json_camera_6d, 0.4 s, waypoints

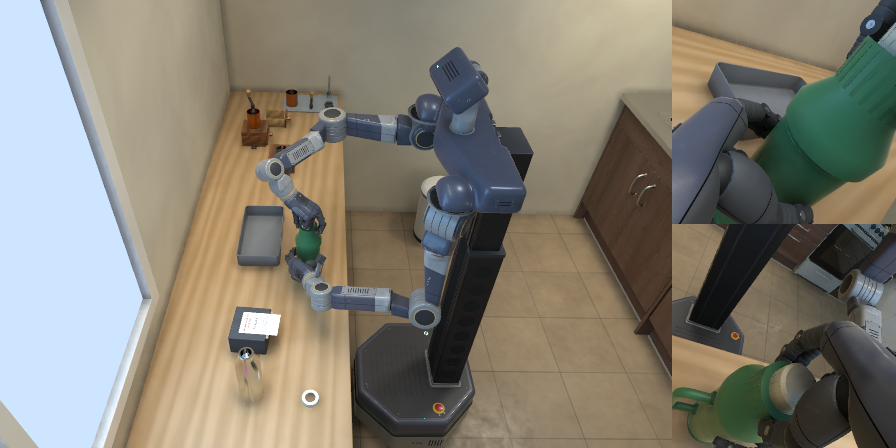R -89 10 1641, -3 74 67, 95 22 -20, 50, tips 15 15 124, 24 79 125, 6 80 125, -10 42 56, -22 42 51. L -94 103 1717, 26 -35 90, 96 22 -19, 71, tips 14 -6 124, 23 -92 125, 5 -92 125, -10 -43 56, -22 -42 50. Base. Camera 1346, 3 -74 -67
{"right": {"position": [-0.089, 0.010, 1.641], "rotation": [0.300, -0.633, 0.713, 0.953, 0.222, -0.204], "gripper": 0.050, "thumb": [0.015, 0.015, 0.124], "index": [0.024, 0.079, 0.125], "middle": [0.006, 0.080, 0.125], "ring": [-0.010, 0.042, 0.056], "little": [-0.022, 0.042, 0.051]}, "left": {"position": [-0.094, 0.103, 1.717], "rotation": [0.130, -0.910, -0.393, 0.956, 0.220, -0.193], "gripper": 0.071, "thumb": [0.014, -0.006, 0.124], "index": [0.023, -0.092, 0.125], "middle": [0.005, -0.092, 0.125], "ring": [-0.010, -0.043, 0.056], "little": [-0.022, -0.042, 0.050]}, "base": [0.000, 0.000, 0.000]}

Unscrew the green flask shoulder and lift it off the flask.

{"right": {"position": [-0.088, 0.003, 1.636], "rotation": [0.218, -0.656, 0.722, 0.975, 0.170, -0.140], "gripper": 0.035, "thumb": [0.018, 0.057, 0.110], "index": [0.022, 0.058, 0.121], "middle": [0.006, 0.059, 0.119], "ring": [-0.010, 0.042, 0.057], "little": [-0.022, 0.042, 0.051]}, "left": {"position": [-0.094, 0.103, 1.718], "rotation": [0.129, -0.911, -0.392, 0.956, 0.219, -0.194], "gripper": 0.056, "thumb": [0.018, -0.049, 0.114], "index": [0.022, -0.069, 0.124], "middle": [0.004, -0.071, 0.122], "ring": [-0.010, -0.043, 0.055], "little": [-0.021, -0.041, 0.051]}, "base": [0.000, 0.000, 0.000]}
